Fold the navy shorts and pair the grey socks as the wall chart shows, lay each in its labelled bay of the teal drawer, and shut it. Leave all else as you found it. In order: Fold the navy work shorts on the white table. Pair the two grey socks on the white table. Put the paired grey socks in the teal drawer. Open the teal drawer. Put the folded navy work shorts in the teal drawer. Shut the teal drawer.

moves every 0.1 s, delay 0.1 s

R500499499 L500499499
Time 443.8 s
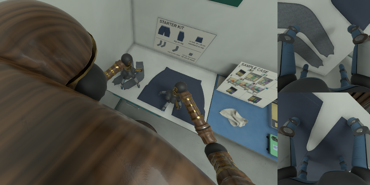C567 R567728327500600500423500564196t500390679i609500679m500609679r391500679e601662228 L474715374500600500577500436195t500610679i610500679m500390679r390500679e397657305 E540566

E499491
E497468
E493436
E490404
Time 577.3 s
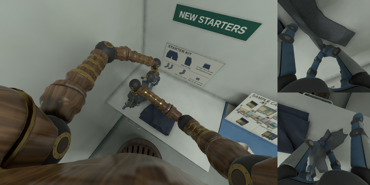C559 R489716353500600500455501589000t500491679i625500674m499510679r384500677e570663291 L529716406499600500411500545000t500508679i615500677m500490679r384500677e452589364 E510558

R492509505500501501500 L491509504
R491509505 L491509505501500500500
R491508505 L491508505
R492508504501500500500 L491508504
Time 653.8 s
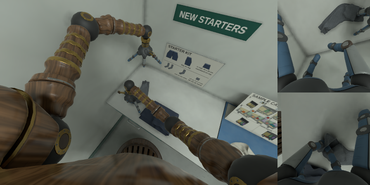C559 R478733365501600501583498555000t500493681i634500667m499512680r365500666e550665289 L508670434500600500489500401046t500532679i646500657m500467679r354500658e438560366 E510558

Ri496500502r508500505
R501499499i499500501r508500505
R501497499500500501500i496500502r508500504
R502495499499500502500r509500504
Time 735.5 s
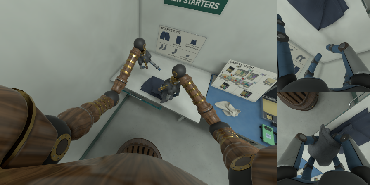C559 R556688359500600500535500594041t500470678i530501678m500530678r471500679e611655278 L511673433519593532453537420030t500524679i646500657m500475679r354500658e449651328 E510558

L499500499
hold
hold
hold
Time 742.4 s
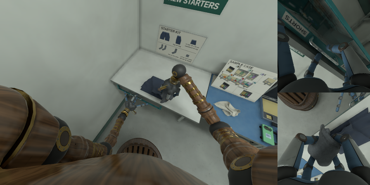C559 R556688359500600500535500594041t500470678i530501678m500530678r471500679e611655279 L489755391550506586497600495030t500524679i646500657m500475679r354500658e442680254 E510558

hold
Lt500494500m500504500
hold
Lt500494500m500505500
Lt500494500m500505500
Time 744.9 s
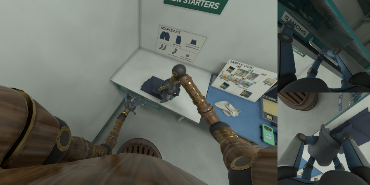C559 R556688359500600500535500594041t500470678i530501678m500530678r471500678e611655278 L487755387551506586497600495000t500508678i622500674m500496676r379500674e441679251 E510558

L487499479i495500502r504500502
L488499479
L487499479
L487499479
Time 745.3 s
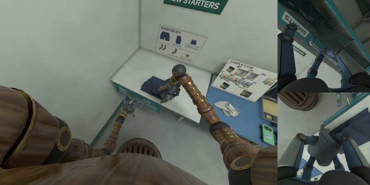C559 R556688359500600500535500594041t500470678i530501678m500530678r471500678e611655278 L484754382551506586497600495000t500508679i617500676m499496676r384500677e442679245 E510558

L487499479
L487499480501500499500
L487499479
L487498479
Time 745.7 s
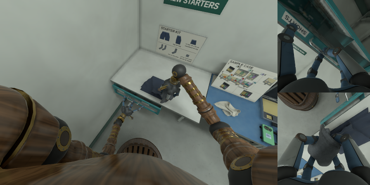C559 R556688359500600500535500594041t500470678i530501678m500530678r471500679e611655278 L480754375551505586497600496000t500508679i616500677m499496676r384500677e443678240 E510558

L487498479
L487499479t500470478
L487499480
L487498480
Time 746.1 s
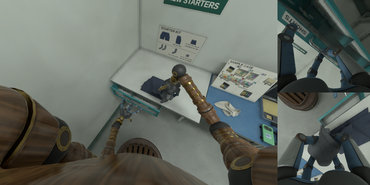C559 R556688359500600500535500594041t500470678i530501678m500530678r471500679e611655278 L477754369551505586497600496000t500509679i616500677m499496676r384500677e443678234 E510558

L489498484
Le505498494
L494499492
L494499492e507498496
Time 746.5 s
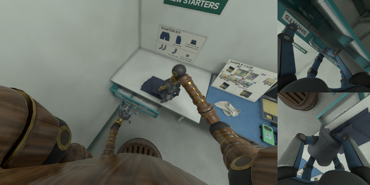C559 R556688359500600500535500594041t500470678i530501678m500530678r471500679e611655279 L475754365551505586498600496000t500509679i616500677m500496676r384500677e444677231 E510558

hold
L494498492e507498496
L494498491
Le496499495
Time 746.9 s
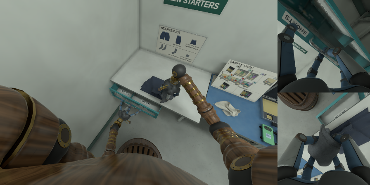C559 R556688359500600500535500594041t500470678i530501678m500530678r471500678e611655278 L474754364551505586497600496000t500509679i616500677m499496676r384500677e447677231 E510558

Le489500495
Le489500496
Le490499496
L495499494
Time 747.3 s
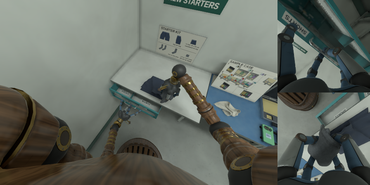C559 R556688359500600500535500594041t500470678i530501678m500530678r471500678e611655278 L474754364551505586498600496000t500509679i616500677m499496676r384500677e444677230 E510558

L492499489e494498492
L489498483
L486498479
L486498479
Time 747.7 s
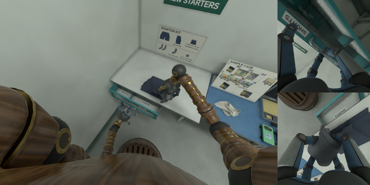C559 R556688359500600500535500594041t500470678i530501678m500530678r471500678e611655278 L472754361551505586497600496000t500509679i616500677m499496676r384500677e441676228 E510558

L486498479
L486498480e496496487
L487498480
L486498480
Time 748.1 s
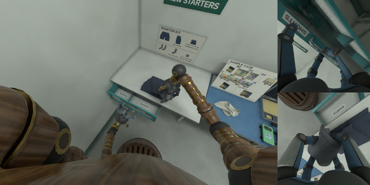C559 R556688359500600500535500594041t500470678i530501678m500530678r471500679e611655278 L468754355551505586497600496000t500509679i616500677m500496676r384500677e441675223 E510558

L487498480e496496487
L488498482
L489498485
L491498487
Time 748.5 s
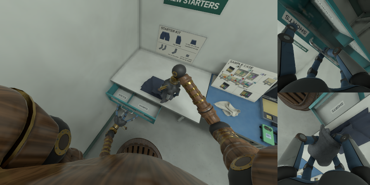C559 R556688359500600500535500594041t500470678i530501678m500530678r471500678e611655279 L466754350551505586497600496000t500509679i616500677m500496676r384500677e440674219 E510558

L492498490
hold
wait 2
L494498493
L493498491
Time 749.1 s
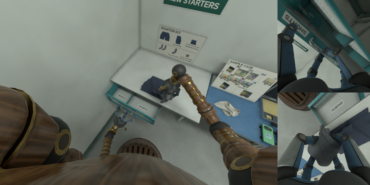C559 R556688359500600500535500594041t500470678i530501678m500530678r471500679e611655279 L465754348551505586498600496000t500509679i616500677m500496676r384500677e440673218 E510558

L492498490
L491498489
L491498489
L492498489e496497493
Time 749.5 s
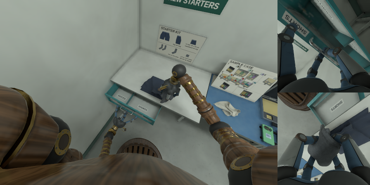C559 R556688359500600500535500594041t500470678i530501678m500530678r471500678e611655279 L464754346551505586498600496000t500509679i616500677m500496676r384500677e440673217 E510558

L492498489e494497493
L491498489e495497493
L491498489e497498493
L492498489500499500500e498498493
